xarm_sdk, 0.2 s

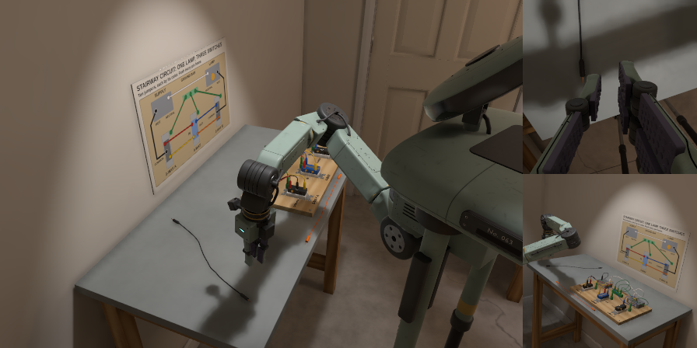R 442 314 112, 12 1 -99, 16 -99 1, 17. Base. Camera -180 715 823, 69 -48 -54, -58 -81 -2
arm.set_servo_cartesian([441.6, 314.1, 111.9, 179.4, -6.8, 9.2])
arm.set_gripper_position(118)
base.move(0.0, 0.0, 0.0)

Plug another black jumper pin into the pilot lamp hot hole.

arm.set_servo_cartesian([427.0, 343.1, 86.9, 179.8, -1.7, 9.2])
